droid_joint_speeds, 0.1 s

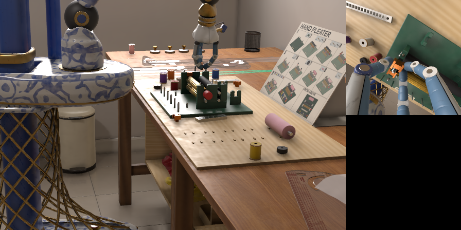R joints -8 25 -7 113 20 47 65, 468 66 928, -5 19 -98, 22 -95 -20, 18, tips 0 -31 149, 9 5 147, -9 5 147. Torso joints 535. Base. Camera 325 -1908 1338, 2 96 -29, 100 -2 2

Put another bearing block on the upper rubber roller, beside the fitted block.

[0.00, 0.00, 0.00, 0.00, 0.00, 0.00, 0.00, 0.98, 0.000, 0.000, 0.000, 0.000, 0.000, 0.000, 0.000, 0.000, 0.000, 0.000, 0.000, 0.000, 0.00]
